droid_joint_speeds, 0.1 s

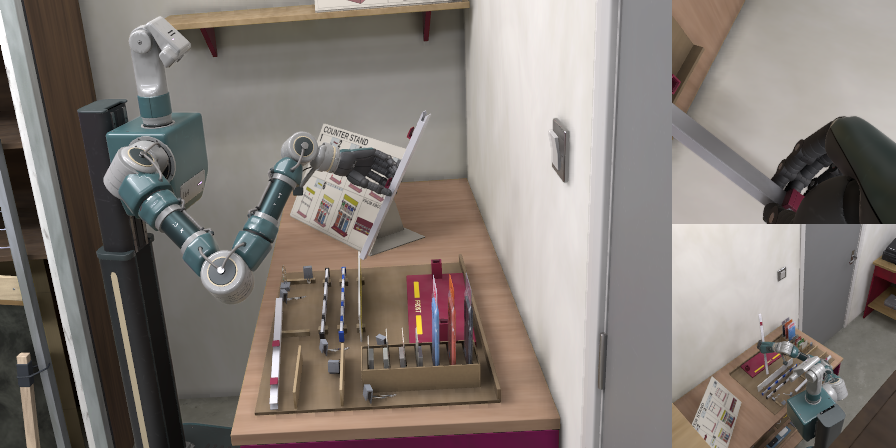R joints 52 22 -37 117 29 -77 -44, 613 -10 286, 85 -21 -48, 22 97 -3, 9, tips 16 36 123, 20 60 125, 4 60 124, -12 59 122, -28 62 109. Torso joints 664. Base. Camera 1059 -1730 903, -30 88 -36, 95 29 -8

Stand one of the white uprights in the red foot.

[0.03, -0.04, -0.12, -0.25, 0.08, 0.73, -0.48, 1.00, 0.000, 0.000, 0.000, 0.000, 0.000, 0.000, 0.000, 0.000, 0.000, 0.000, 0.000, 0.000, 0.000, 0.000, 0.000, 0.000, 0.000, 0.000, 0.00]
